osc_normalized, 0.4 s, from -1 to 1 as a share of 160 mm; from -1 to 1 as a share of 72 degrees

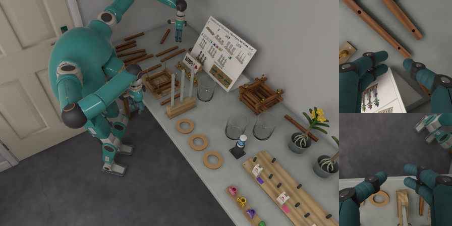R 351 -234 205, -1 -1 -100, -70 71 0, 25, tips 0 -22 146, 12 21 147, -12 20 146. L 419 486 125, -1 0 -100, 0 100 0, 23, tips 0 20 146, 12 -19 147, -12 -19 147. Base. Camera 666 -999 1178, -13 62 -78, 98 21 1

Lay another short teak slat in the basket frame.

[0.000, 0.000, 0.000, 0.000, 0.000, 0.000, 0.60, 0.000, 0.000, 0.000, 0.000, 0.000, 0.000, 0.000, 0.000, 0.000, 0.205, 0.375, -0.063, 0.006, 0.002, 0.372, 0.65, 0.000, 0.000, 0.000, 0.000, 0.000, 0.000, 0.000, 0.000, 0.000, 0.000, 0.000, 0.000]
